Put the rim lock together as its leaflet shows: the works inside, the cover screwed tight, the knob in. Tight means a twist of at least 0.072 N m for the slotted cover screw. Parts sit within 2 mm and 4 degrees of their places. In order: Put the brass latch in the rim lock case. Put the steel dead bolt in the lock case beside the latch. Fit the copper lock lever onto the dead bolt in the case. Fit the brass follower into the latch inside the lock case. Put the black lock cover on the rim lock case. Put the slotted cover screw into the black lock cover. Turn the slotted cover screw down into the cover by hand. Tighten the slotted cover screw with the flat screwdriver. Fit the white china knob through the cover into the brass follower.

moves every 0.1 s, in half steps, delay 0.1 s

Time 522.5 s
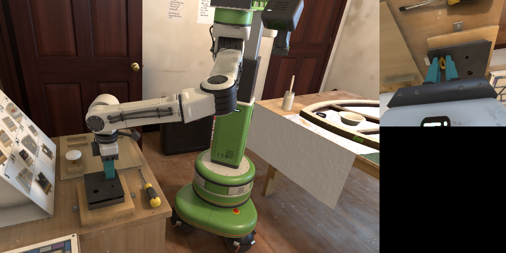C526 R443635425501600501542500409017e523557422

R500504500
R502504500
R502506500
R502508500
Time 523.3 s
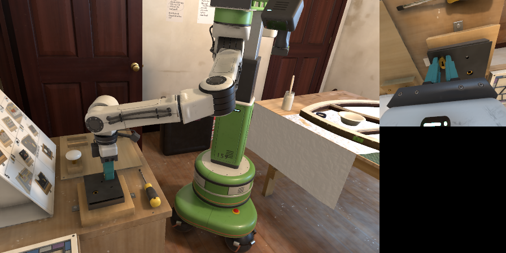C526 R443636425500600499542499409017e523558422

hold
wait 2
R500496502502500500500
R500494502
hold
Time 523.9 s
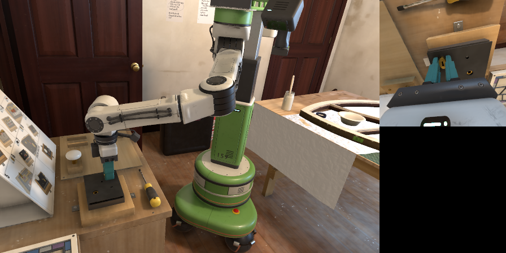C526 R443635425500600500541500409017e523558422

R500498500
R500502500
R500504500
R500504500
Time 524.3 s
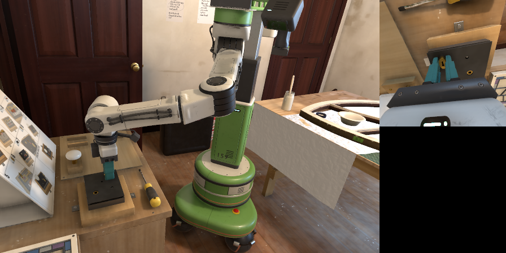C526 R443636425500600501542500409017e523558422

R500504500
hold
hold
hold
